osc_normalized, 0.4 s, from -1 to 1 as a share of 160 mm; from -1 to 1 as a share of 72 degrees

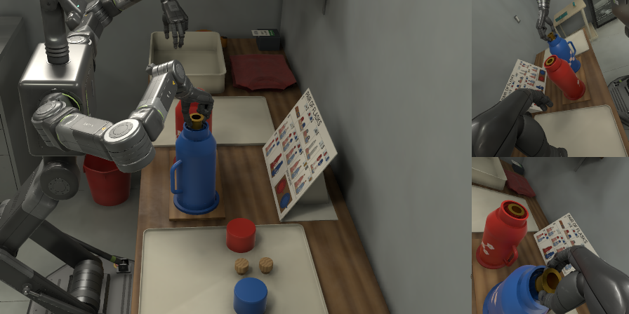R 394 -88 322, 3 2 -100, 77 64 3, 28, tips 16 24 124, 24 66 125, 6 67 125, -10 43 56, -22 42 50. L 325 406 371, 0 0 -100, -43 90 0, 76, tips 15 -1 124, 24 -92 125, 7 -93 125, -10 -40 65, -21 -39 60. Base. Camera 341 -1527 1181, 10 82 -57, 99 -10 4

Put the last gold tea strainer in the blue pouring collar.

[-0.002, 0.003, -0.022, 0.005, 0.000, -0.005, 0.73, 0.000, 0.000, 0.000, 0.000, 0.000, 0.000, 0.000, 0.000, 0.000, 0.000, 0.000, 0.000, 0.000, 0.000, 0.000, 0.000, 0.002, -0.001, 0.000, 0.000, 0.000, -0.59, 0.000, 0.000, 0.000, 0.000, 0.000, 0.000, 0.000, 0.000, 0.000, 0.000, 0.000, 0.000, 0.000, 0.000, 0.000, 0.000, 0.000, 0.000]
